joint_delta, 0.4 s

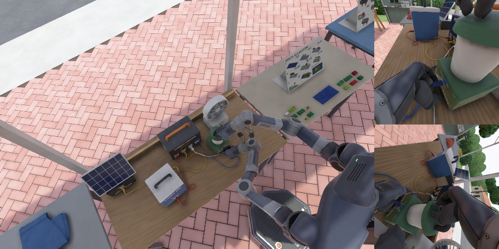R joints 9 76 -55 57 69 -68 -56, 661 14 209, 45 -5 -89, 10 100 -1, 0, tips 14 35 124, 16 58 125, 7 43 74, -10 40 66, -21 39 60. L joints -9 62 -81 52 12 -94 159, 629 17 33, 63 -7 -78, -13 -99 -2, 1, tips 15 -34 107, 19 -56 109, 7 -45 63, -11 -43 56, -22 -41 51. Torso joints 551. Base. Camera 308 483 1426, 42 -27 -87, -71 -69 -13

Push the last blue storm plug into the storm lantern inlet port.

R498494500489503505492501t505501500i500501500m500499500r500500500l500500500 L496504503489502506494499t505478485i506525481m500500499r500500500l500500500 B500500500
